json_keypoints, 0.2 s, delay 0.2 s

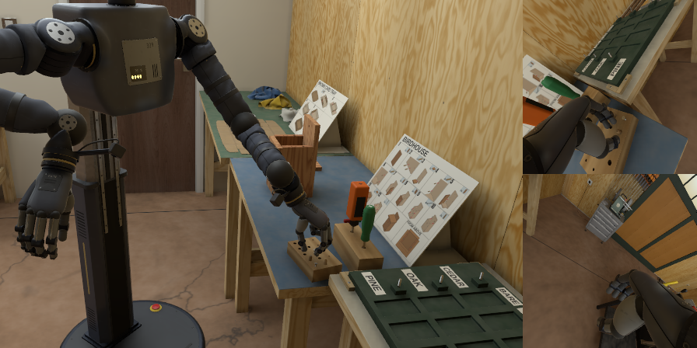R 349 -445 250, -7 -6 -100, 57 -82 1, 45, tips 15 17 124, 21 77 125, 5 77 125, -12 78 122, -27 80 109. L 621 105 73, 0 0 -100, -95 -30 0, 19, tips 15 -30 124, 24 -64 125, 6 -64 125, -10 -40 66, -21 -39 60. Base. Camera 1053 -856 723, -49 78 -39, 83 55 6
{"right": {"points": [357.7, -438.1, 369.4, 330.4, -418.4, 249.7, 367.8, -471.8, 250.2], "thumb": [15.1, 16.7, 124.2], "index": [21.2, 76.9, 125.1], "middle": [4.5, 76.8, 124.9], "ring": [-12.3, 78.0, 121.9], "little": [-27.3, 80.2, 109.2]}, "left": {"points": [621.1, 104.7, 193.4, 602.6, 98.8, 73.4, 639.9, 110.4, 73.5], "thumb": [15.1, -29.7, 124.1], "index": [23.7, -63.9, 125.1], "middle": [6.1, -63.8, 124.9], "ring": [-9.8, -40.0, 66.2], "little": [-21.1, -39.4, 59.9]}, "base": [0.0, 0.0, 0.000]}

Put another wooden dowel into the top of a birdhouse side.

{"right": {"points": [357.7, -437.9, 369.5, 330.3, -418.0, 249.8, 368.0, -471.9, 250.3], "thumb": [15.3, 16.6, 124.2], "index": [21.0, 76.6, 125.1], "ring": [-12.3, 77.8, 121.9], "little": [-27.1, 80.2, 109.2]}, "left": {"points": [622.5, 104.1, 174.0, 603.6, 99.1, 54.0, 640.7, 110.7, 54.0], "thumb": [14.9, -29.6, 124.1], "ring": [-9.9, -39.8, 65.6], "little": [-20.6, -39.4, 59.2]}, "base": [-0.2, 0.0, 0.000]}
